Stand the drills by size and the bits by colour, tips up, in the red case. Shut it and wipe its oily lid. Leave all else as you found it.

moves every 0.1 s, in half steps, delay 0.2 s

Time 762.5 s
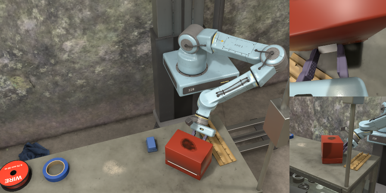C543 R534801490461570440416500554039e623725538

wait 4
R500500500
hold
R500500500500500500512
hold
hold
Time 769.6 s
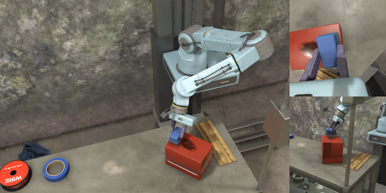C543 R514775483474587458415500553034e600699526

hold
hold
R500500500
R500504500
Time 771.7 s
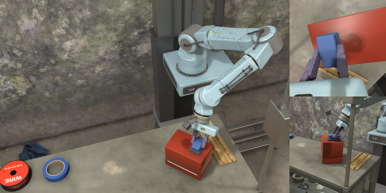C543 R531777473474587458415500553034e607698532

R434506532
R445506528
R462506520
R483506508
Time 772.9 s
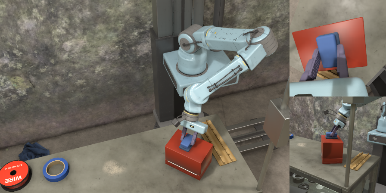C543 R528777474473587458415500553034e606696532

R539506478
R517506492
R498506502
R476506516
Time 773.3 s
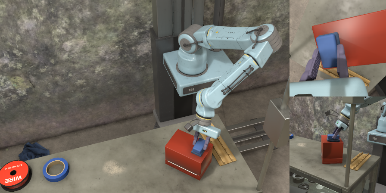C543 R537777469473587458415500553034e609697535

R456506529
R442506535
R439506537
R439506539
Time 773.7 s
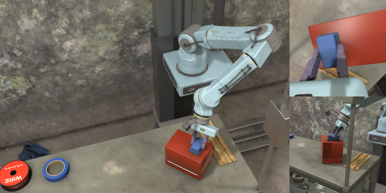C543 R531777473474587457415500553034e605695532

R439506539
R446506534
R463506522
R480506513
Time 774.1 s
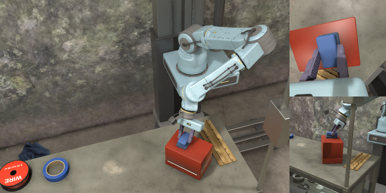C543 R519777481474587457415500553034e598694528

hold
R496506503
hold
hold
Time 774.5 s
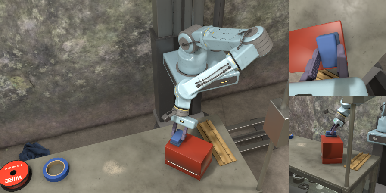C543 R515777483474587457415500553034e596694527

R498496500
R496488503
R489474506500494500500
R477464511500484500500
R456476520500470500500
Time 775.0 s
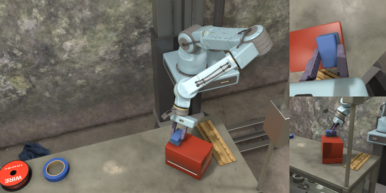C543 R514774483474587457414500551034e595691527

R437496527500456500500
R424528533500446500500e388514437
R419554538500442500500e366534428
R422576535500444500500e359556429
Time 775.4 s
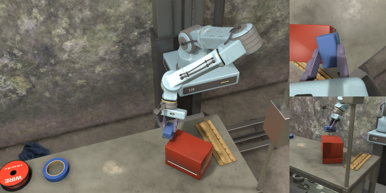C543 R502773489488587451403500523034e579689519

R432588532500450498500e366570440
R453592523502462500500
R470588514500476500500
R487576508500490500500
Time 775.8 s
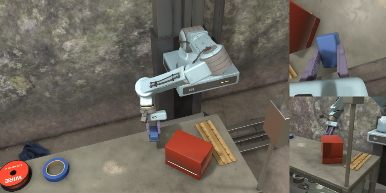C543 R487792495507587451401500486034e551703506

R496564503
R502544500
R500528500500500500500
R500514502
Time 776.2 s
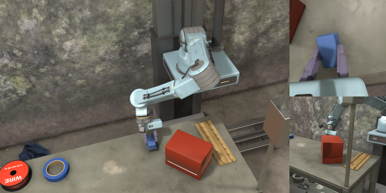C543 R485806496509587451402500482034e545714503

R500508502
hold
hold
hold
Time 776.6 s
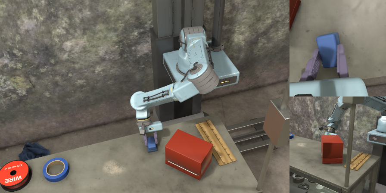C543 R485808497509586451402500482034e544716503

R500500500500500500515
hold
hold
hold
R498498498
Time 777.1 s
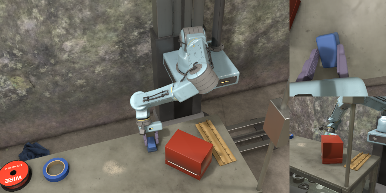C543 R485808497509586450402500482049e544716503

R492490497
R488480498
R492474499498500500500e499484504
R498458498494500499500e503470508
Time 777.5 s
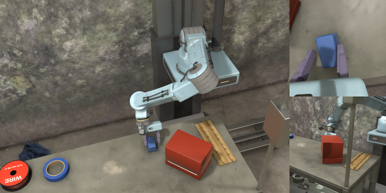C543 R484806496509586451402500482049e543714503

R500430498492500499500e504446516
R498410498490500497500e503428522
R500406498488500498500
R498406498488500498500
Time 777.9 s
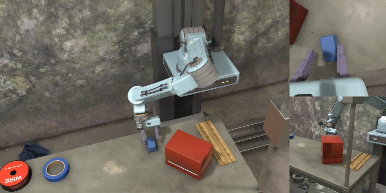C543 R483794496510584447402500482049e544703506

R497404496488500498500
R498418498490500497500
R500444498494500499500
R500468498496500499500
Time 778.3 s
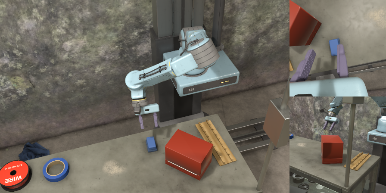C543 R483773495511578439402500482049e544687514

R500488498
hold
hold
hold
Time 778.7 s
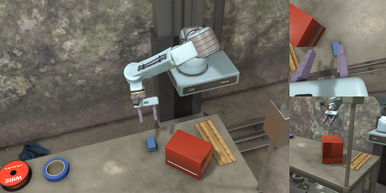C543 R483767495512577437402500482049e544684516

hold
hold
hold
hold
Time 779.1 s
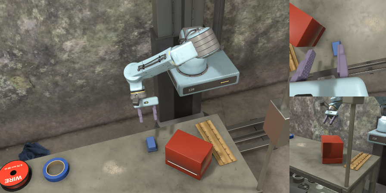C543 R483767495512577437402500482049e544684516

hold
hold
hold
hold
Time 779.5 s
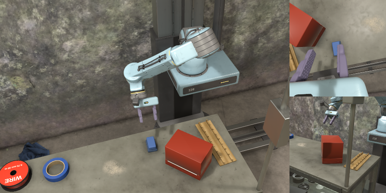C543 R483767495512577437402500482049e544684516

done
